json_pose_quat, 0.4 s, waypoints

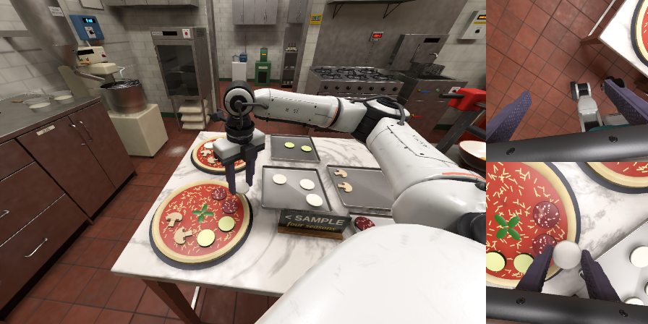R 432 -268 72, -1 0 -100, -4 -100 1, 50. L 369 213 211, 0 0 -100, 0 -100 0, 128. Base. Head -37 38. Camera 139 -52 444, 63 -48 -61, -61 -80 0
{"right": {"position": [0.432, -0.268, 0.072], "rotation": [0.003, 1.000, -0.021, -0.003], "gripper": 0.050}, "left": {"position": [0.369, 0.213, 0.211], "rotation": [0.001, -1.000, 0.000, 0.000], "gripper": 0.128}, "base": [0.000, 0.000, 0.000], "head": [-0.651, 0.660]}

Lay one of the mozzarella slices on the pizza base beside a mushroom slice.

{"right": {"position": [0.510, -0.142, 0.071], "rotation": [0.000, 1.000, -0.020, -0.001], "gripper": 0.049}, "left": {"rotation": [0.000, -1.000, 0.000, 0.001]}}
